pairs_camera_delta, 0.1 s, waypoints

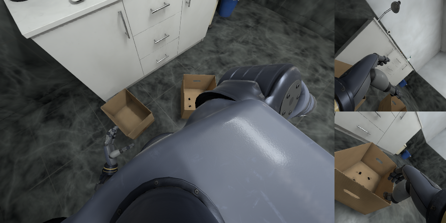R 371 -40 885, 5 8 100, -4 -100 8, 39, tips 14 20 124, 21 74 125, 4 74 125, -12 75 122, -28 77 109. L -212 123 540, 70 -68 19, 70 71 -2, 96, tips 15 12 123, 21 -106 124, 4 -106 125, -13 -107 122, -28 -104 102. Camera 1154, 0 -36 -93

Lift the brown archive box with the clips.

R: position x=+0 y=+16 z=+41 rotation rx=-0.2 ry=-0.3 rz=+0.2 grip=+1 thumb thumb_x=+0 thumb_y=+0 thumb_z=+0 index index_x=+0 index_y=+0 index_z=+0 middle middle_x=+0 middle_y=+0 middle_z=+0 ring ring_x=+0 ring_y=+0 ring_z=+0 little little_x=+0 little_y=-1 little_z=+0 | L: position x=+0 y=+16 z=+41
